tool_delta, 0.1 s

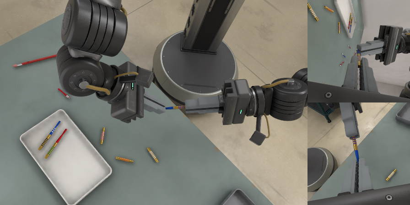R 70 504 223, 75 66 -2, 1 -4 -100, 3. L 142 495 225, -97 25 -2, -25 -95 20, 6. Camera 636, 10 90 42, 99 -11 0

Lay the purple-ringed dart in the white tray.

R500500501500500500497 L500500500500500500515
